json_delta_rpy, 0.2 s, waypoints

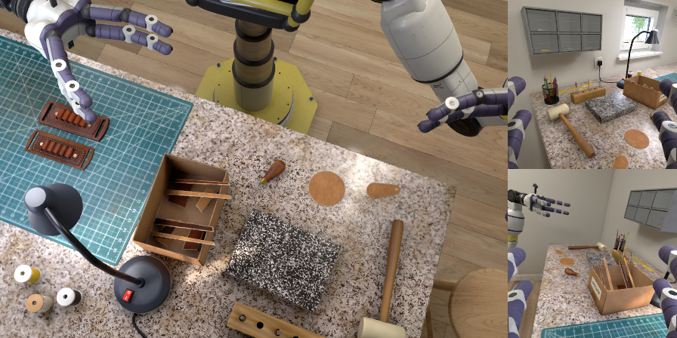R 533 -114 241, 32 94 -7, 94 -31 17, 202, tips 29 -117 235, 29 116 235, -29 116 235, -29 -116 235. L 527 605 261, 81 -58 -7, -58 -82 0, 202, tips 29 117 235, 29 -117 234, -29 -117 234, -29 117 234. Camera 933 288 1072, -31 -9 -95, -30 95 0

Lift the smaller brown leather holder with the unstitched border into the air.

{"right": {"position": {"x": 2.1, "y": -3.6, "z": 0.0}, "rotation": {"roll": -0.1, "pitch": 0.0, "yaw": 0.0}, "thumb": {"thumb_x": 0.0, "thumb_y": 2.0, "thumb_z": 0.0}, "index": {"index_x": 0.0, "index_y": -2.0, "index_z": 0.0}, "middle": {"middle_x": 0.0, "middle_y": -2.0, "middle_z": 0.0}, "ring": {"ring_x": 0.0, "ring_y": 2.0, "ring_z": 0.0}}, "left": {"position": {"x": 0.9, "y": -2.9, "z": -0.1}, "rotation": {"roll": 1.3, "pitch": -0.7, "yaw": 0.0}, "thumb": {"thumb_x": 0.0, "thumb_y": -2.0, "thumb_z": 0.0}, "index": {"index_x": 0.0, "index_y": 3.0, "index_z": 0.0}, "middle": {"middle_x": 0.0, "middle_y": 3.0, "middle_z": 0.0}, "ring": {"ring_x": 0.0, "ring_y": -3.0, "ring_z": 0.0}}}
